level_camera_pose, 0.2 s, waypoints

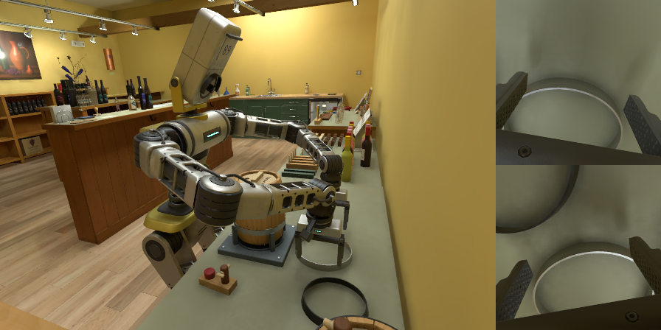R 176 499 667, 4 99 10, -92 0 38, 100. L 252 499 849, -4 99 -10, 92 0 -38, 100. Base. Camera 554, -2 31 95, 100 5 0
R544625417504599510408500538100 L563625462496599490592500462100 B500500500

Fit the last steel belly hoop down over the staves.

R544628418 L562628461
